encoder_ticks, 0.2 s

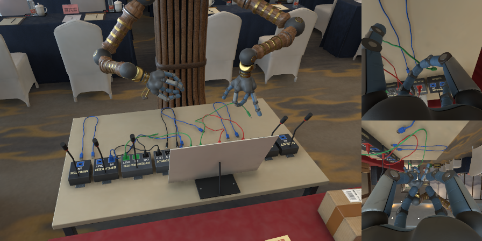R joints 85 42 -94 115 98 -77 -108, 530 -139 224, 1 88 -48, -71 34 62, 38, tips 0 -29 179, 29 0 179, 0 29 179, -29 0 179. L joints 53 72 -105 114 67 -84 7, 585 200 123, 1 0 -100, -53 85 -1, 0, tips 0 7 165, 116 0 177, 0 -8 164, -123 0 175. Torso joints 384. Base. Camera 1771 -372 965, -79 16 -60, 19 98 0
3018,2524,976,3362,3164,1177,815,38,0,-29,179,29,0,179,0,29,179,-29,0,179,2649,2869,854,3345,2806,1094,2126,0,0,7,165,116,0,177,0,-8,164,-123,0,175,384,0,0,2048

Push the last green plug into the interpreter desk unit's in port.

3018,2524,977,3361,3164,1177,816,38,0,-30,179,29,0,179,0,29,179,-29,0,179,2649,2863,842,3370,2800,1088,2130,0,0,-8,151,115,0,177,0,14,146,-129,0,170,384,0,0,2048
